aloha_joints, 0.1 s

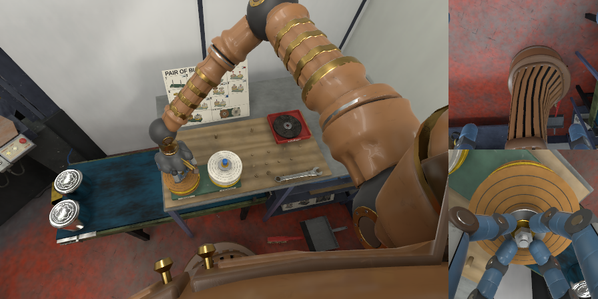R joints 6 92 -133 105 -101 49 -157, 507 48 164, 0 0 -100, 17 98 0, 29, tips 0 -24 179, 23 0 179, 0 24 179, -24 0 179. L joints 43 72 94 128 107 98 -136, -32 668 359, 0 0 -100, 82 58 0, 195, tips 0 110 179, 110 0 179, 0 -110 179, -110 0 179. Torso joints 641. Base. Head -17 60. Camera 100 -15 989, 47 -15 -87, -29 -96 0
[0.751, 1.256, 1.643, 2.241, 1.865, 1.710, -2.368, 1.00, 0.000, 0.110, 0.179, 0.110, 0.000, 0.179, 0.000, -0.110, 0.179, -0.110, 0.000, 0.179, 0.111, 1.608, -2.314, 1.841, -1.769, 0.847, -2.746, 0.15, 0.000, -0.024, 0.179, 0.023, 0.000, 0.179, 0.000, 0.024, 0.179, -0.024, 0.000, 0.179, 0.641, 0.000, 0.000, 0.000, -0.298, 1.050]

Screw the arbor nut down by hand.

[0.751, 1.256, 1.643, 2.241, 1.864, 1.710, -2.368, 1.00, 0.000, 0.110, 0.179, 0.110, 0.000, 0.179, 0.000, -0.110, 0.179, -0.110, 0.000, 0.179, 0.111, 1.607, -2.313, 1.840, -1.768, 0.849, -2.735, 0.14, 0.000, -0.023, 0.179, 0.021, 0.000, 0.179, 0.000, 0.021, 0.179, -0.022, 0.000, 0.179, 0.641, 0.000, 0.000, 0.000, -0.298, 1.050]
